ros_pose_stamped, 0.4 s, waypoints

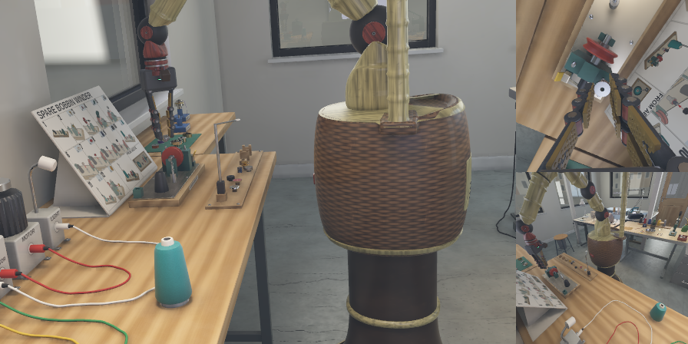R 632 3 136, 0 0 -100, 75 66 0, 22. Base. Camera -77 1525 471, 27 -92 -28, -96 -26 -7
pose: {position: {x: 0.6322, y: 0.0033, z: 0.1361}, orientation: {x: -0.413, y: -0.911, z: -0.001, w: 0.002}}
gripper: {position: 0.0221}
base: {forward: 0.0000, left: 0.0000, turn_left: 0.000}

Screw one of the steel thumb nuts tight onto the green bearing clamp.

pose: {position: {x: 0.6336, y: 0.0033, z: 0.1296}, orientation: {x: -0.404, y: -0.915, z: -0.004, w: -0.001}}
gripper: {position: 0.0140}
base: {forward: 0.0002, left: -0.0002, turn_left: 0.000}
